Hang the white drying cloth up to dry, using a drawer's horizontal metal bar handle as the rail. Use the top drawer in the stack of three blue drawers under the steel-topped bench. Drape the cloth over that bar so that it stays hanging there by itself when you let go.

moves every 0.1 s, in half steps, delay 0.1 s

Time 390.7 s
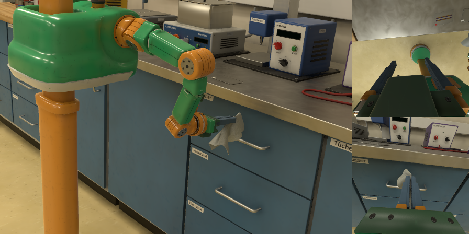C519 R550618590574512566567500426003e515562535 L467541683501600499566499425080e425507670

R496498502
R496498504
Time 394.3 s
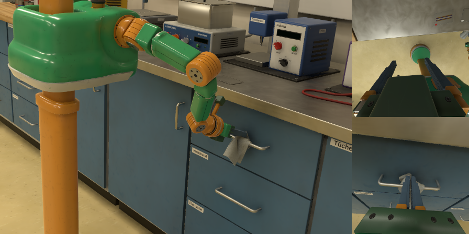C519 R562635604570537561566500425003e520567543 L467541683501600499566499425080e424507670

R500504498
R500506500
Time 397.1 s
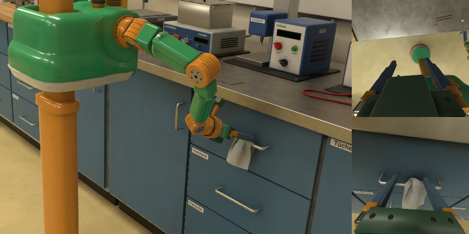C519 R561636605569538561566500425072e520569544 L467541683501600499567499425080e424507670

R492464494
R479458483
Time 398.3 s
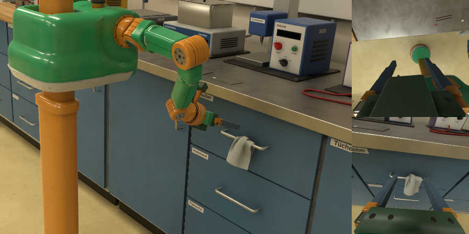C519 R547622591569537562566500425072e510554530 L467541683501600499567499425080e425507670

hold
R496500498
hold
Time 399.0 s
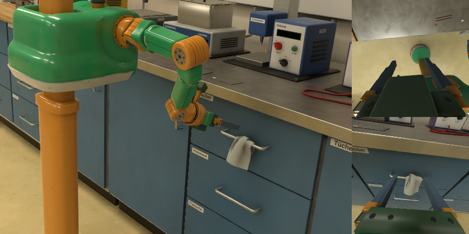C519 R546622590569537562567500425072e510554530 L467541683501600499567499425080e425507670

hold
hold
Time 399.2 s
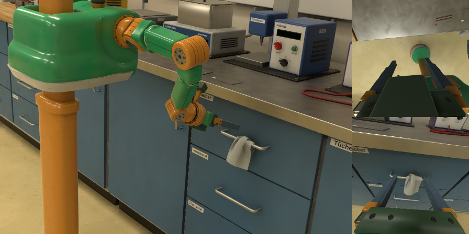C519 R546622590569537562567500425072e510554530 L467541683501600499567499425080e425507670

hold
hold
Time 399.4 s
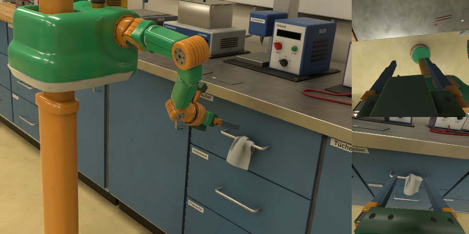C519 R546622590569537562567500425072e510554530 L467541683501600499567499425080e425507670

done
